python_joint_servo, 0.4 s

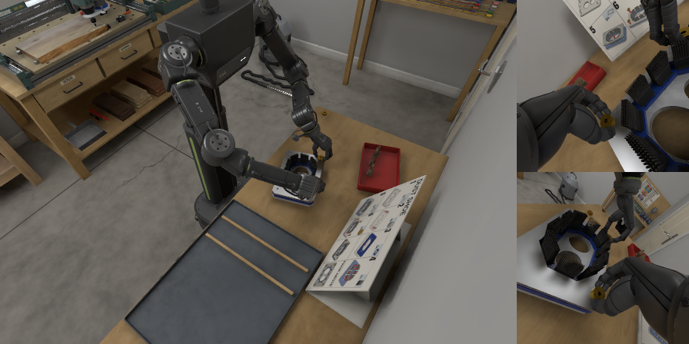R joints 59 27 -83 54 112 -58 -84, 550 -123 906, 0 1 -100, -7 100 1, 20, tips 13 21 105, 20 53 106, 6 54 106, -8 34 55, -18 33 50. L joints 26 20 -57 97 -1 -78 65, 493 59 905, 0 1 -100, -99 -12 0, 20, tips 12 -22 105, 20 -54 106, 5 -54 106, -8 -33 55, -18 -33 50. Torso joints 883. Base. Camera 831 -752 1873, -40 48 -78, 80 59 -5
right.servo_j([1.033, 0.469, -1.443, 0.937, 1.951, -1.014, -1.474])
right.gripper.move(0.020)
right.move_thumb(0.013, 0.021, 0.105)
right.move_index(0.020, 0.053, 0.106)
right.move_middle(0.006, 0.054, 0.106)
right.move_ring(-0.008, 0.034, 0.055)
right.move_little(-0.018, 0.033, 0.050)
left.servo_j([0.454, 0.348, -0.998, 1.690, -0.021, -1.362, 1.136])
left.gripper.move(0.020)
left.move_thumb(0.012, -0.022, 0.105)
left.move_index(0.020, -0.054, 0.106)
left.move_middle(0.005, -0.054, 0.106)
left.move_ring(-0.008, -0.033, 0.055)
left.move_little(-0.018, -0.033, 0.050)
torso.move(0.883)
base.move(0.000, 0.000, 0.000)

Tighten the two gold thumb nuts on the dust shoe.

right.servo_j([1.056, 0.610, -1.586, 1.229, 1.763, -0.615, -0.820])
right.gripper.move(0.002)
right.move_thumb(0.015, 0.040, 0.099)
right.move_index(0.019, 0.047, 0.104)
right.move_middle(0.005, 0.047, 0.103)
right.move_ring(-0.008, 0.034, 0.052)
right.move_little(-0.018, 0.033, 0.048)
left.servo_j([0.535, 0.501, -1.075, 1.708, 0.275, -1.048, 0.741])
left.gripper.move(0.002)
left.move_thumb(0.015, -0.040, 0.099)
left.move_index(0.018, -0.044, 0.103)
left.move_middle(0.005, -0.047, 0.102)
left.move_ring(-0.008, -0.033, 0.052)
left.move_little(-0.017, -0.033, 0.048)
